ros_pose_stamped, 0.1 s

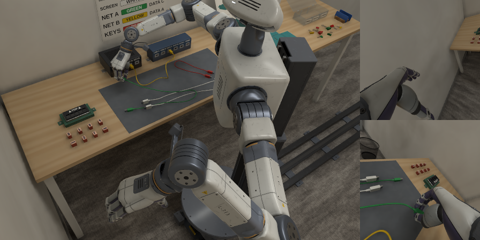R 526 -369 81, 0 0 -100, 59 81 0, 8, tips 15 35 125, 24 58 125, 7 58 125, -10 43 56, -22 42 51. L 396 483 429, 0 0 -100, -100 0 0, 96, tips 15 12 123, 21 -106 124, 4 -106 125, -13 -107 122, -28 -104 102. Base. Camera 344 806 1097, -7 -66 -75, -100 5 4
right_pose: {position: {x: 0.5260, y: -0.3694, z: 0.0806}, orientation: {x: 0.308, y: 0.951, z: 0.002, w: 0.000}}
right_gripper: {position: 0.0082}
right_thumb: {thumb_x: 0.0150, thumb_y: 0.0349, thumb_z: 0.1246}
right_index: {index_x: 0.0241, index_y: 0.0578, index_z: 0.1251}
right_middle: {middle_x: 0.0074, middle_y: 0.0583, middle_z: 0.1249}
right_ring: {ring_x: -0.0104, ring_y: 0.0432, ring_z: 0.0557}
right_little: {little_x: -0.0219, little_y: 0.0416, little_z: 0.0508}
left_pose: {position: {x: 0.3964, y: 0.4830, z: 0.4288}, orientation: {x: -0.707, y: 0.707, z: 0.000, w: 0.000}}
left_gripper: {position: 0.0960}
left_thumb: {thumb_x: 0.0150, thumb_y: 0.0120, thumb_z: 0.1231}
left_index: {index_x: 0.0211, index_y: -0.1057, index_z: 0.1242}
left_middle: {middle_x: 0.0040, middle_y: -0.1062, middle_z: 0.1253}
left_ring: {ring_x: -0.0126, ring_y: -0.1069, ring_z: 0.1215}
left_little: {little_x: -0.0281, little_y: -0.1044, little_z: 0.1022}
base: {forward: 0.0000, left: 0.0000, turn_left: 0.000}

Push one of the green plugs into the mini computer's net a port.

right_pose: {position: {x: 0.5370, y: -0.4055, z: 0.0777}, orientation: {x: 0.423, y: 0.906, z: 0.002, w: 0.001}}
right_gripper: {position: 0.0000}
right_thumb: {thumb_x: 0.0178, thumb_y: 0.0628, thumb_z: 0.1127}
right_index: {index_x: 0.0216, index_y: 0.0460, index_z: 0.1203}
right_middle: {middle_x: 0.0056, middle_y: 0.0467, middle_z: 0.1192}
right_ring: {ring_x: -0.0102, ring_y: 0.0427, ring_z: 0.0557}
right_little: {little_x: -0.0214, little_y: 0.0416, little_z: 0.0507}
left_pose: {position: {x: 0.3965, y: 0.4828, z: 0.4290}, orientation: {x: -0.707, y: 0.707, z: 0.000, w: 0.000}}
base: {forward: -0.0002, left: -0.0001, turn_left: 0.000}
